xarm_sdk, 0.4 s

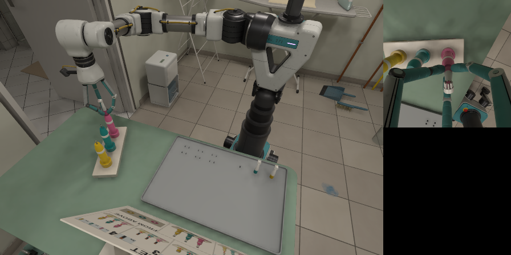R 557 -498 164, 0 0 -100, -100 -2 0, 12, tips 0 -11 199, 12 7 199, -11 6 199. Base. Camera 913 95 704, -60 -35 -72, -51 86 1
arm.set_servo_cartesian([557.4, -497.8, 163.6, 179.7, 0.1, -88.9])
arm.set_gripper_position(58)
arm.move_thumb(0.0, -10.6, 199.4)
arm.move_index(12.5, 7.2, 199.3)
arm.move_middle(-10.5, 6.1, 199.2)
base.move(0.0, 0.0, 0.0)

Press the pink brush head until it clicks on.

arm.set_servo_cartesian([557.3, -497.6, 163.6, 179.8, 0.1, -88.9])
arm.set_gripper_position(109)
arm.move_thumb(0.0, -17.4, 199.4)
arm.move_index(15.7, 8.9, 199.0)
arm.move_middle(-15.0, 8.6, 198.8)
base.move(0.1, 0.0, 0.0)
